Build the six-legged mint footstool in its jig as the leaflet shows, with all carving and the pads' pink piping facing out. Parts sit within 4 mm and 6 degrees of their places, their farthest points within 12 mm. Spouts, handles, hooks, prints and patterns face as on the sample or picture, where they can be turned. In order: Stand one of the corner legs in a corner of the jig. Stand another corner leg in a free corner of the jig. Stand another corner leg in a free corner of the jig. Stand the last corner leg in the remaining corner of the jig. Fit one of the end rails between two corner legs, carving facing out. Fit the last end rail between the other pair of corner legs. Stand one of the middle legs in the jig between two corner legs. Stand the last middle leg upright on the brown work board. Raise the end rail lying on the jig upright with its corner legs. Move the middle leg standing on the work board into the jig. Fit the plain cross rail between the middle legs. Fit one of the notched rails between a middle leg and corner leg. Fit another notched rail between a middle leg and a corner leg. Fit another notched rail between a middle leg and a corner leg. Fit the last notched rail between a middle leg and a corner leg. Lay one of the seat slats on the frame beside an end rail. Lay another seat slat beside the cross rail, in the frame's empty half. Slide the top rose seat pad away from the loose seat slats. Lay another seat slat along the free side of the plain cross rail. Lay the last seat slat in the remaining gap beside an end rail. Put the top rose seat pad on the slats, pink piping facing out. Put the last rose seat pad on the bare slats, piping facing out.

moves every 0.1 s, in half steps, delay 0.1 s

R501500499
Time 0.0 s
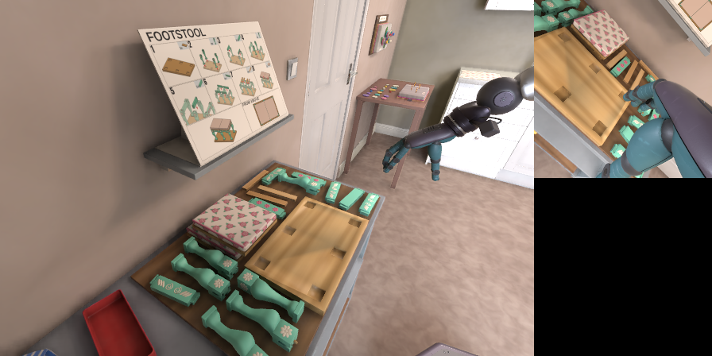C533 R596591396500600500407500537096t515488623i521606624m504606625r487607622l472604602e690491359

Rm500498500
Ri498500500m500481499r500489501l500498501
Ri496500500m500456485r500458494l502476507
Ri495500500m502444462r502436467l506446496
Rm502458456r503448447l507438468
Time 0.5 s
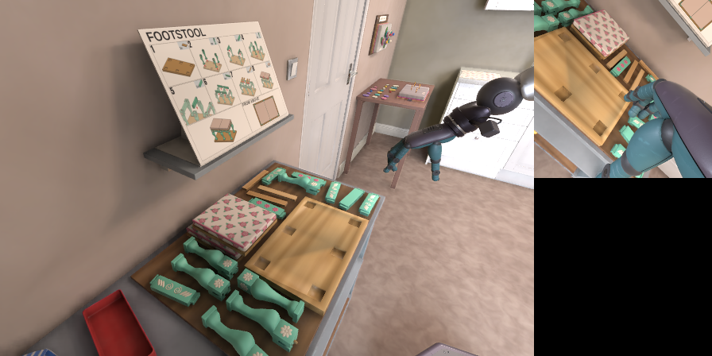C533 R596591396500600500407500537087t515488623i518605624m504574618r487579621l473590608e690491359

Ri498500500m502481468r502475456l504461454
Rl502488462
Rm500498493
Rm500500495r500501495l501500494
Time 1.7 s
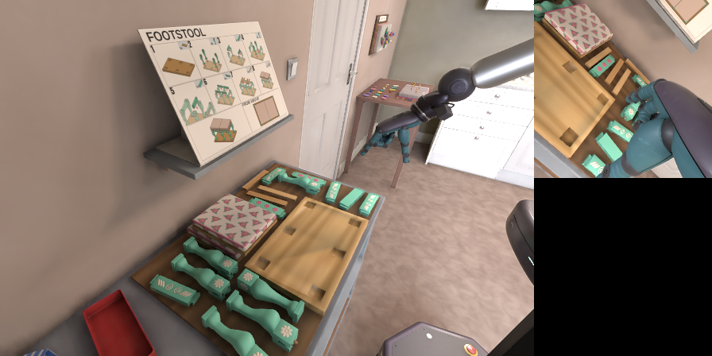C533 R585591422500600500407500537072t515488623i516605624m506544574r490540566l478539560e681491381

B533465501
B527472500
B518481500
B508492500
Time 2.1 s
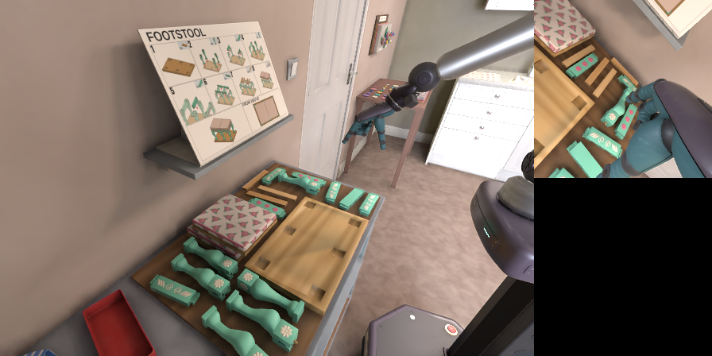C533 R577591441500600500407500537072t515488623i516605624m506544574r490540566l478539560e673491402

hold
hold
hold
hold
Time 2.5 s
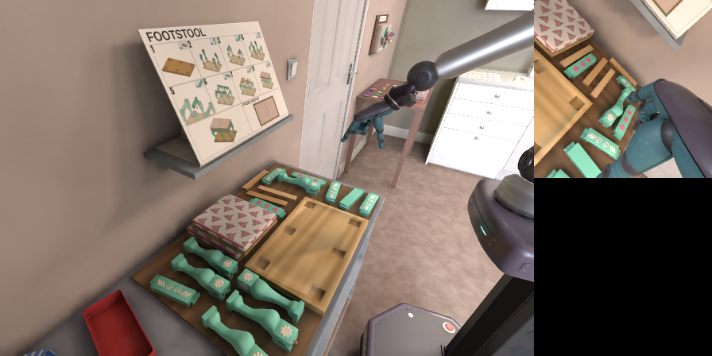C533 R577590441500600500407500537072t515488623i516605624m506544574r490540566l478539560e672491404

hold
hold
hold
R492514509503490503500t500503501i500497501
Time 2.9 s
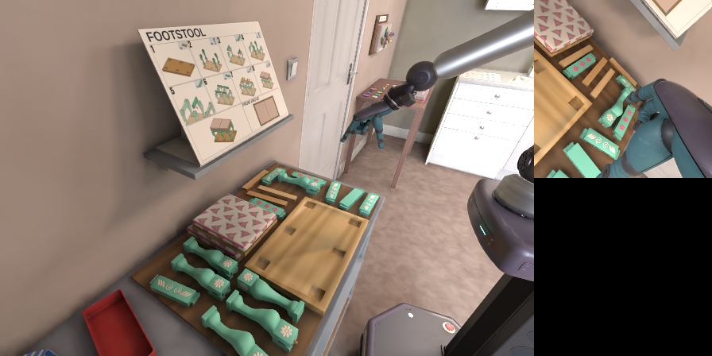C533 R577591442500600500407500537072t515488623i516605624m506544574r490540566l478539560e671491404

R482532519507480504500t500512501i499489501
R476546529510468507500i499489501
R473550535513462509500t500513500i500487500
R473550538515458511500t500511500i500488500
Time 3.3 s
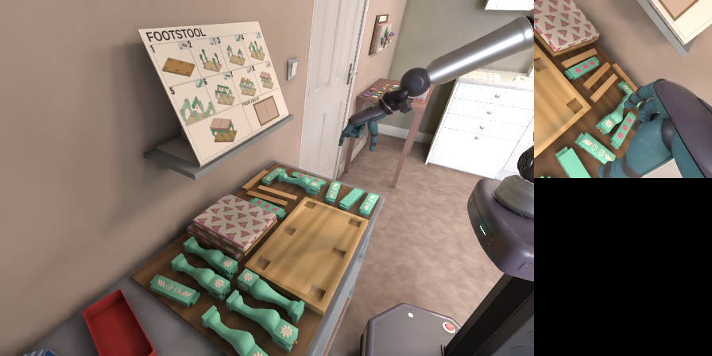C533 R574596445497600504403497525055t515499624i515594625m506544574r490540566l478539560e672495412

R473548538515456511500t500509500i500493500
R475546537516456509500t500512500i500489500m500500499r500500499l501500499
R478546536516456509500t500505500i500495500m501500500r500500501l501500500
R479548535517456511500t500505500i500494500r501500500
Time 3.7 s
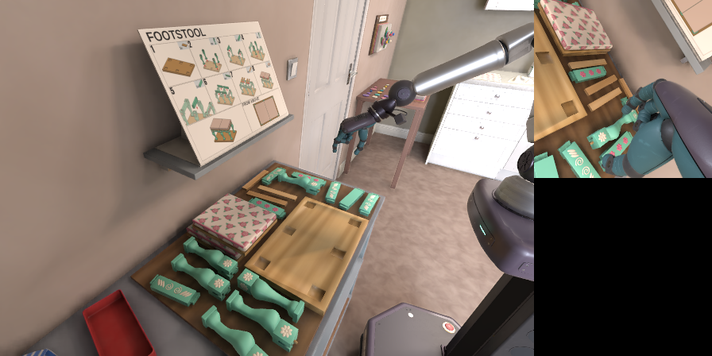C533 R569603451491599510400490502040t515509624i515584625m506544574r490540566l479539560e676510431

R479548535517456511500t501518498i502482498m500500498r500500498l500500498
R479550535519456509500t499500500i500501500m499500500r499500500l499500500
R479552532517456508500t500496500r500500501l500500501
R477554531519456506500l500500501
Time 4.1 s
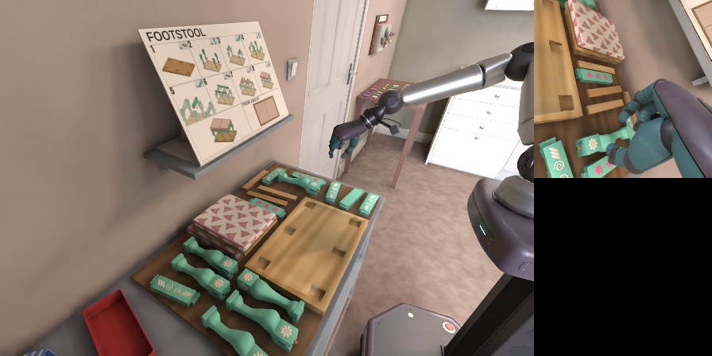C533 R565611458482597516404486475020t515522624i516570625m506544573r490540565l479539558e680531445

R477556528519456506500m500500501
R476560527520456508500
R476562527520458508500
R474566525522458506500
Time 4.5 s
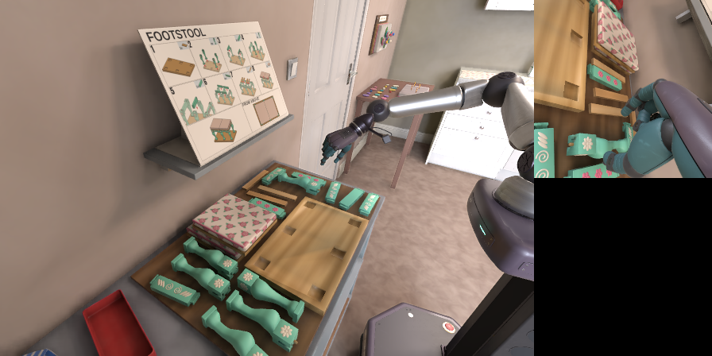C533 R561621463473594520415487449035t515513624i515581625m506544574r490540566l478539560e680552453

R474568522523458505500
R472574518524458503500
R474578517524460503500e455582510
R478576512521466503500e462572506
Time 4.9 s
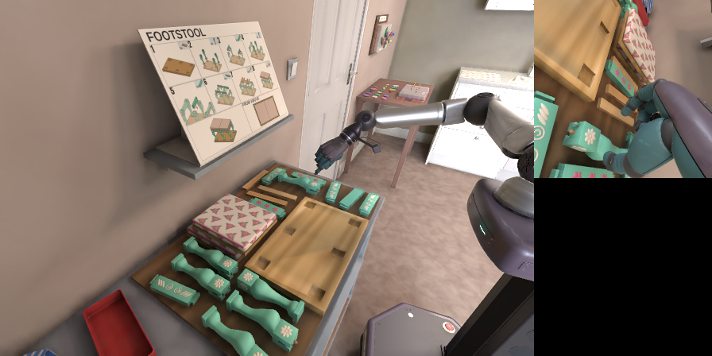C533 R555634468463590525433493426035t515513624i515581625m506544574r490540566l478539560e674568456

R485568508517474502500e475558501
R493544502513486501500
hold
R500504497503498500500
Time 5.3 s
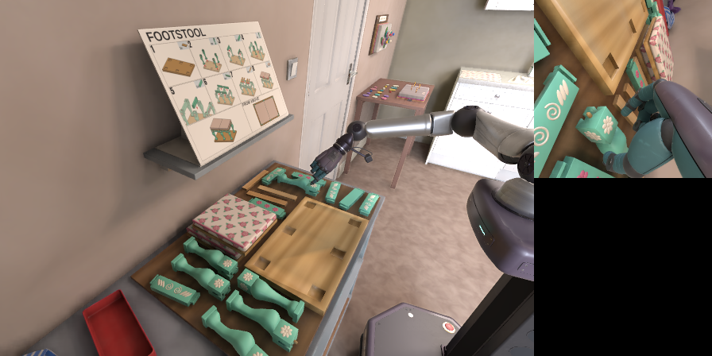C533 R552645470459587528444500417035t515513624i515581625m506544574r490540566l478539560e669578457

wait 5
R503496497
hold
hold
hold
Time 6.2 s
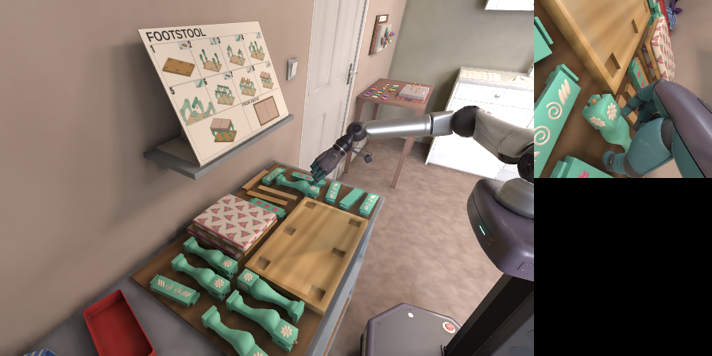C533 R552645470459587528444500417035t515513624i515581625m506544574r490540566l478539560e668578457

R493490478
R487484461
R484488453
R487500458501502501500
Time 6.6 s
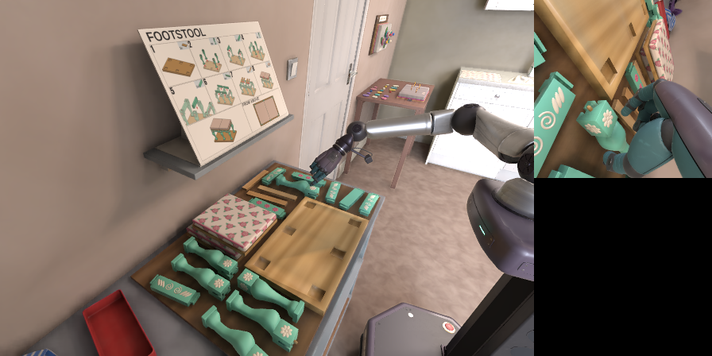C533 R551644466459587528444500417035t515513624i515581625m506544574r490540566l478539560e668577457

R493506472
hold
R500500494
hold
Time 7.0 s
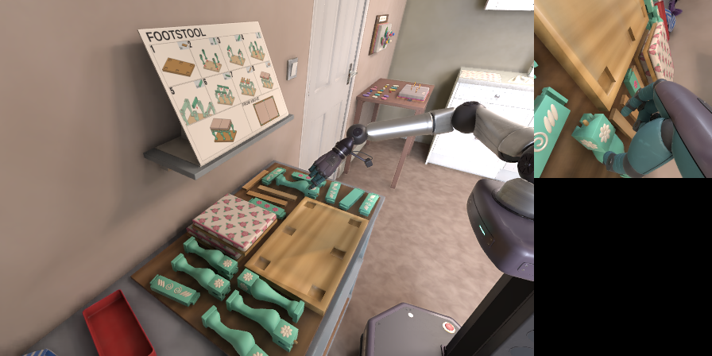C533 R549644462458586529444500417035t515513624i515581625m506544574r490540566l478539560e667575457

hold
R500516497499500499500
R501534499
R503548497
R501548499e498538496
